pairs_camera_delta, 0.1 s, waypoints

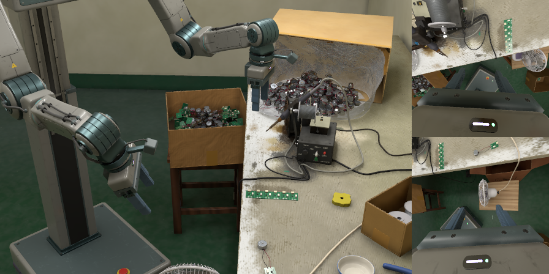R -134 132 1187, 39 66 64, -1 70 -71, 72. L 159 -105 1542, 2 87 50, -40 46 -79, 70. Camera 1654, -2 -87 -49

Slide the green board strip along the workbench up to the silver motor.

R: position x=+35 y=-17 z=+5 rotation rx=-0.2 ry=-2.5 rz=-7.5 grip=-5 | L: position x=+10 y=+37 z=-35 rotation rx=-0.1 ry=-4.8 rz=-2.7 grip=-4
